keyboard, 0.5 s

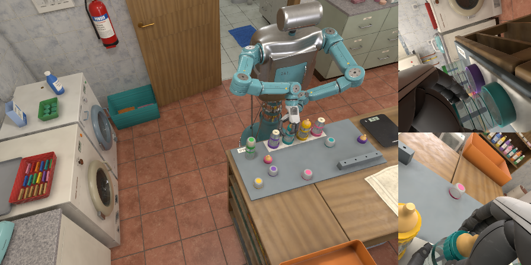R 411 1073 892, 1 100 1, -5 1 -100, 39, tips 15 19 124, 22 73 126, 4 73 125. L 407 1128 897, 6 47 -88, 100 0 7, 45, tips 15 -16 124, 21 -76 125, 4 -76 126. Base. Camera 2063, -7 76 64, 100 9 0

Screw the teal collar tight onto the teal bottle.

R> a1 s1 e48 z2 thumb -3 -22 5 index 1 16 3 middle -1 8 2 L> x15
